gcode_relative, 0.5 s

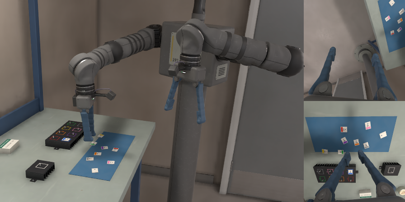R 677 -3 921, -5 6 -100, 78 62 0, 26. L 529 296 1058, 0 0 -100, -11 -99 0, 124. Camera 1306 779 1404, -74 -59 -32, -64 77 6

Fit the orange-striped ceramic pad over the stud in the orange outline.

T1 G91 G1 X-8.3 Y22.5 Z-29.9 A-0.1 B0.0 C2.0 S26.3
T2 G91 G1 X0.0 Y0.1 Z0.0
